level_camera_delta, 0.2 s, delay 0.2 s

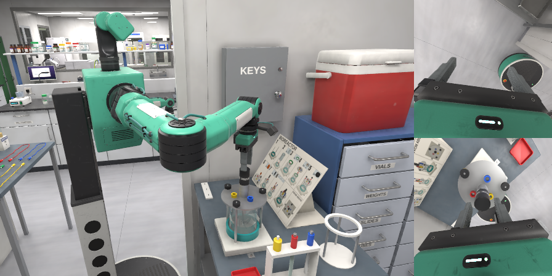R 133 412 836, 0 100 0, -44 0 -90, 47. L -283 605 1827, 0 100 0, 44 0 -90, 110. Base. Camera 736, -1 35 94, 100 2 0

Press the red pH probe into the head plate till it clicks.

R538499436500488501492 L500501500500500500500
